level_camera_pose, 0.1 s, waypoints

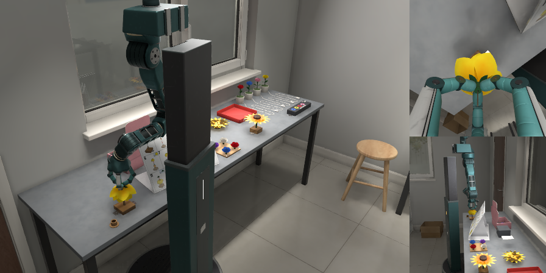R -355 877 1223, 0 100 -1, 90 0 -44, 8, tips 0 -13 135, 12 7 135, -10 6 135. Base. Camera 996, 0 46 89, 100 0 0
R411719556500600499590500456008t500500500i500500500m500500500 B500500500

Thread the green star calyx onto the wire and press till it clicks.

R411720556500600500590500457000t500507496i490495493m511494492
